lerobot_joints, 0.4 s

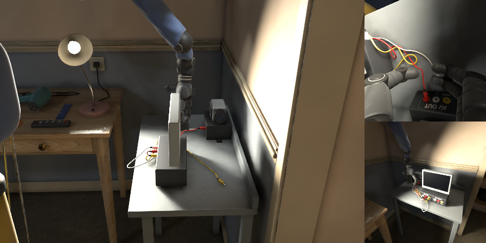R joints 132 82 110 74 28 33 166, -89 -979 59, -10 22 -97, 44 -86 -25, 24, tips 0 -24 158, 15 22 160, -15 22 160. Torso joints 880. Base. Camera -954 124 787, 55 -70 -46, -79 -62 0
{"j1.pos": 131.5, "j2.pos": 82.3, "j3.pos": 109.6, "j4.pos": 73.5, "j5.pos": 27.7, "j6.pos": 33.0, "j7.pos": 165.9, "grip.pos": 16, "thumb_x.pos": 0.0, "thumb_y.pos": -24.1, "thumb_z.pos": 158.3, "index_x.pos": 15.2, "index_y.pos": 22.4, "index_z.pos": 160.0, "middle_x.pos": -15.2, "middle_y.pos": 22.2, "middle_z.pos": 160.1, "t1.pos": 879.6, "forward.pos": 0.0, "left.pos": 0.0, "turn_left.pos": 0.0}

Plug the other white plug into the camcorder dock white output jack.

{"j1.pos": 128.3, "j2.pos": 82.1, "j3.pos": 108.6, "j4.pos": 77.0, "j5.pos": 34.7, "j6.pos": 16.4, "j7.pos": 168.0, "grip.pos": 16, "thumb_x.pos": 0.0, "thumb_y.pos": -24.0, "thumb_z.pos": 158.3, "index_x.pos": 15.2, "index_y.pos": 23.1, "index_z.pos": 159.6, "middle_x.pos": -15.2, "middle_y.pos": 22.9, "middle_z.pos": 160.2, "t1.pos": 880.3, "forward.pos": 0.0, "left.pos": 0.1, "turn_left.pos": 0.0}
